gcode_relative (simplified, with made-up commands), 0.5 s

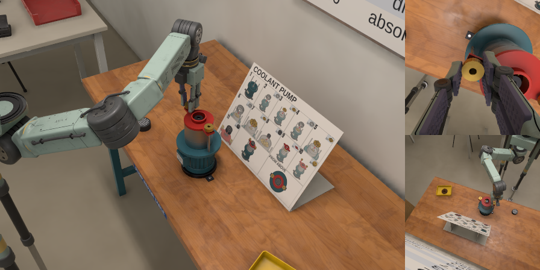R 746 21 982, 0 0 -100, 54 -84 0, 26. Base. Camera 393 -960 1809, 28 68 -68, 93 -38 0

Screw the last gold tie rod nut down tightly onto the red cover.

G91 G1 X-0.7 Y0.3 Z-0.2 A0.0 B0.0 C-59.7 S17.1
